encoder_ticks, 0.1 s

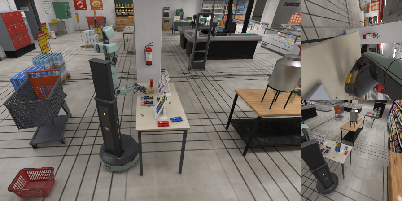R joints 18 -5 90 14 -31 -76, 590 -163 891, 39 -59 -71, 83 56 0, 23, tips 19 27 148, 20 85 150, 8 54 76, -14 51 67. Torso joints 823. Base. Camera -1421 -1208 2133, 77 37 -52, 43 -90 0
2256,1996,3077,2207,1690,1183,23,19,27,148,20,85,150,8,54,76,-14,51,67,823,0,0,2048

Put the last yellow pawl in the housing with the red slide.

2294,1990,3085,2371,1643,976,7,20,35,147,21,78,148,8,53,77,-14,51,68,823,0,0,2048
